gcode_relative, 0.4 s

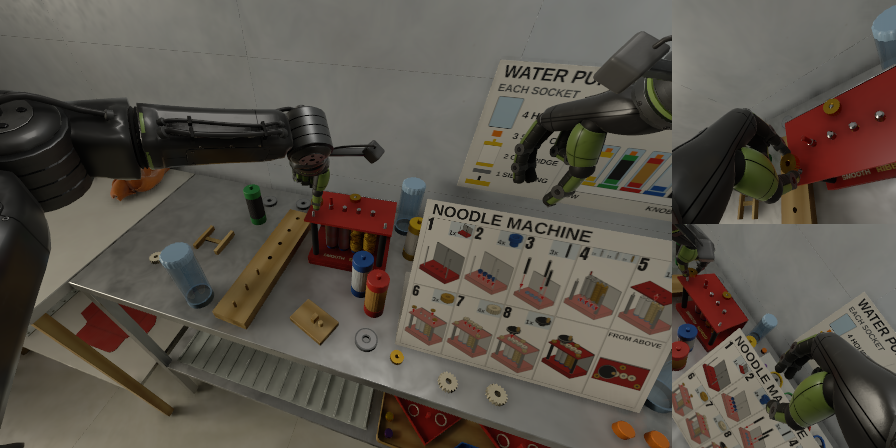R 423 -261 1181, 0 0 -100, 98 18 0, 34, tips 15 22 125, 24 72 126, 7 71 125, -10 40 66, -22 39 59. L 590 50 1020, 0 8 -100, -100 -1 -1, 10, tips 16 -29 124, 16 -62 125, 7 -45 63, -10 -43 56, -22 -42 51. Base. Head 1 43. Camera 106 0 1404, 73 2 -69, 2 -100 0

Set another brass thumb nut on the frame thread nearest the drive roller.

T1 G91 G1 X0.4 Y0.4 Z-0.1 A0.0 B0.0 C0.0 S34.3
T2 G91 G1 X-0.1 Y8.2 Z-7.5 A0.0 B0.0 C0.0 S0.0
T2 M100 (thumb) 0.7 1.3 0.0
